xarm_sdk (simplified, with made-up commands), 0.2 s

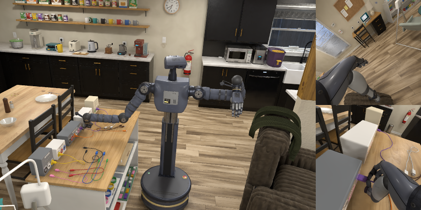R 131 -782 31, 7 -38 -92, -99 7 -10, 0, tips 16 38 106, 19 54 108, 7 45 63, -10 43 56, -22 41 51. L 410 452 472, 0 0 -100, -100 0 0, 96, tips 15 12 123, 21 -106 124, 4 -106 125, -13 -107 122, -28 -104 102. Base. Camera 1982 95 1198, -90 -10 -42, -12 99 4
right.set_servo_cartesian([130.8, -782.4, 30.6, -174.0, -21.6, -96.0])
right.set_gripper_position(0)
right.move_thumb(16.3, 38.1, 106.2)
right.move_index(18.9, 53.6, 107.9)
right.move_middle(6.9, 45.4, 62.8)
right.move_ring(-10.2, 43.2, 55.9)
right.move_little(-22.1, 41.5, 51.2)
left.set_servo_cartesian([410.5, 451.7, 472.3, 180.0, 0.0, -90.0])
left.set_gripper_position(850)
left.move_thumb(15.0, 12.0, 123.1)
left.move_index(21.1, -105.7, 124.2)
left.move_middle(4.0, -106.2, 125.3)
left.move_ring(-12.6, -106.9, 121.5)
left.move_little(-28.2, -104.4, 102.2)
base.move(0.0, 0.0, 0.0)

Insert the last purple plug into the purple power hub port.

right.set_servo_cartesian([130.0, -779.8, 30.9, -174.1, -21.4, -95.9])
right.set_gripper_position(3)
right.move_thumb(18.5, 46.9, 101.4)
right.move_index(21.0, 44.0, 102.3)
right.move_ring(-10.3, 43.4, 55.6)
right.move_little(-21.6, 41.6, 51.8)
left.set_servo_cartesian([410.2, 452.0, 472.3, 180.1, 0.0, -90.0])
